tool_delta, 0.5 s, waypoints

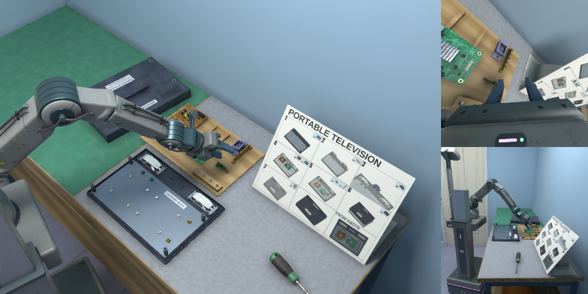R 5 1182 1021, 69 68 27, 73 -67 -17, 46. Base. Camera 1286, -1 75 66, 100 1 0

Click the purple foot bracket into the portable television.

R571489570541510584500 B500500500
